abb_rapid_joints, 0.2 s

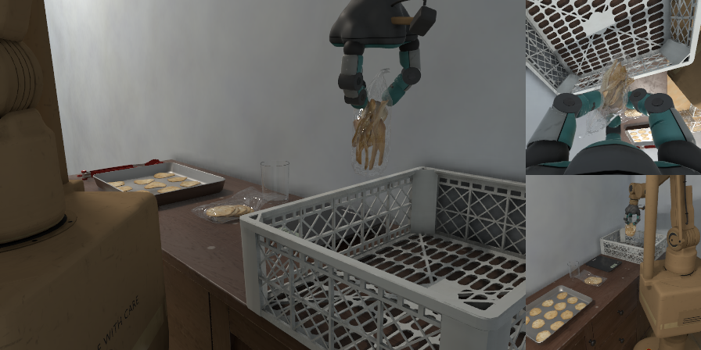R joints -15 13 121 8 88 -160, 483 150 280, 0 14 -99, -100 9 2, 32, tips 0 -26 119, 23 13 118, -22 13 118. Torso joints 118. Camera 407 -448 308, -12 97 -23, 99 11 -3
MoveAbsJ [-14.7,12.9,121.0,8.1,88.2,-159.9], vmax, fine, tool0;
g_MoveTo 31.5;
Set_thumb [0.0,-26.3,119.0];
Set_index [22.8,13.2,118.0];
Set_middle [-22.4,12.9,118.0];
Set_torso [118.2];

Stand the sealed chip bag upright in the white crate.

MoveAbsJ [-11.5,16.9,119.4,7.3,86.8,-151.7], vmax, fine, tool0;
g_MoveTo 27.9;
Set_thumb [0.0,-24.8,117.6];
Set_index [21.4,12.8,117.1];
Set_middle [-21.1,12.1,116.9];
